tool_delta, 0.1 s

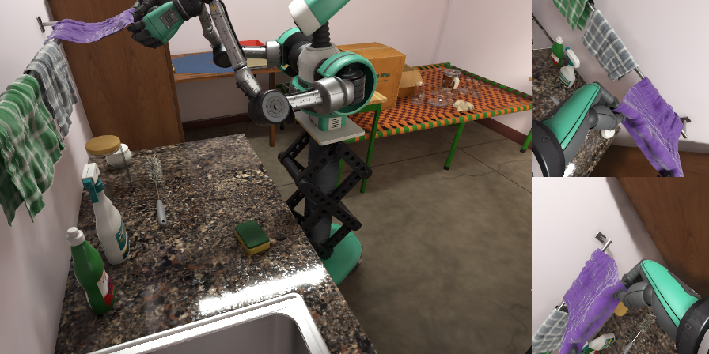R -407 187 1134, -36 34 -87, -82 32 47, 0, tips 13 43 124, 22 49 125, 3 48 126, -12 47 122, -28 49 110. L -351 191 966, -82 33 46, 36 -34 87, 0, tips 13 -45 124, 22 -50 126, 3 -50 127, -12 -47 122, -28 -49 109. Base. Camera 826, -1 57 82, 100 1 0

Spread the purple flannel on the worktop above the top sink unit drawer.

R484482480500498501500t507537478i496477488m502488493r500501500l500500500 L483519480500499499501t508464478i497522489m502514492r500499500l500500500 B500500500
